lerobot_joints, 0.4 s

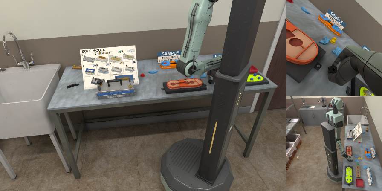R joints 114 -19 110 36 -81 -76, 89 -285 26, 0 0 -100, 76 -64 0, 17, tips 19 30 148, 20 79 150, 8 53 83, -13 48 74. Torso joints 791. Base. Camera -354 1068 825, 53 -63 -57, -79 -62 -4
{"j1.pos": 113.7, "j2.pos": -19.4, "j3.pos": 110.1, "j4.pos": 35.5, "j5.pos": -81.0, "j6.pos": -76.2, "grip.pos": 15, "thumb_x.pos": 19.2, "thumb_y.pos": 30.0, "thumb_z.pos": 148.1, "index_x.pos": 20.2, "index_y.pos": 79.5, "index_z.pos": 150.2, "middle_x.pos": 8.0, "middle_y.pos": 52.7, "middle_z.pos": 82.9, "ring_x.pos": -13.3, "ring_y.pos": 48.4, "ring_z.pos": 74.3, "t1.pos": 790.9, "forward.pos": 0.0, "left.pos": 0.0, "turn_left.pos": 0.0}

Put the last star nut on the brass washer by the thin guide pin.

{"j1.pos": 113.8, "j2.pos": -19.4, "j3.pos": 111.5, "j4.pos": 35.5, "j5.pos": -82.2, "j6.pos": -75.7, "grip.pos": 2, "thumb_x.pos": 20.2, "thumb_y.pos": 42.2, "thumb_z.pos": 145.5, "index_x.pos": 21.5, "index_y.pos": 68.1, "index_z.pos": 147.4, "middle_x.pos": 8.0, "middle_y.pos": 52.7, "middle_z.pos": 77.4, "ring_x.pos": -13.3, "ring_y.pos": 49.5, "ring_z.pos": 69.7, "t1.pos": 791.0, "forward.pos": -0.1, "left.pos": 0.0, "turn_left.pos": 0.0}
